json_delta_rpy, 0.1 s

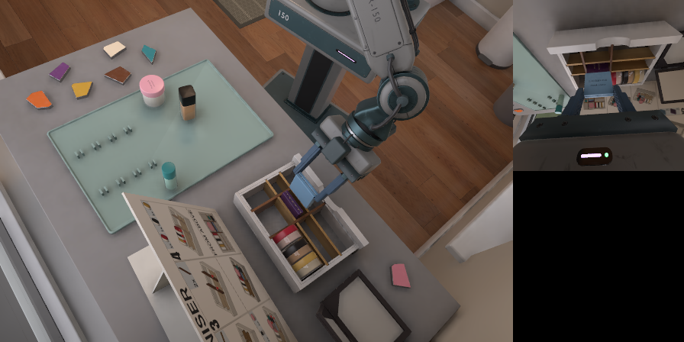R 562 262 133, 48 -15 -86, 31 95 1, 55. Camera 904 291 721, -44 -18 -88, -60 78 14

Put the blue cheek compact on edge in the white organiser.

{"arm": {"position": {"x": 0.0, "y": -0.5, "z": -1.1}, "grip": 0.41}}
